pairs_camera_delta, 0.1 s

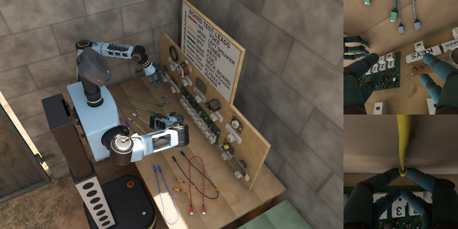R 52 28 1700, 63 -6 77, -66 -56 50, 8, tips 18 -8 131, 19 16 131, -19 6 131, -19 -7 130. L -79 -204 1679, 47 60 65, 4 -75 66, 65, tips 19 41 131, 19 -40 131, -19 -41 131, -19 41 131. Base. Camera 1318, 0 -66 -75

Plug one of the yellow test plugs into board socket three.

R: position x=+1 y=+0 z=+0 rotation rx=-0.3 ry=+0.2 rz=+0.0 grip=-8 thumb thumb_x=+0 thumb_y=+7 thumb_z=-2 index index_x=+0 index_y=-10 index_z=-3 middle middle_x=+0 middle_y=-6 middle_z=-3 ring ring_x=+0 ring_y=+6 ring_z=-3 | L: position x=+1 y=+0 z=+1 grip=+1 thumb thumb_x=+0 thumb_y=+0 thumb_z=+0 index index_x=+0 index_y=+0 index_z=+0 ring ring_x=+0 ring_y=+0 ring_z=+0 | base forward=+0 left=+0 turn_left=+0.0
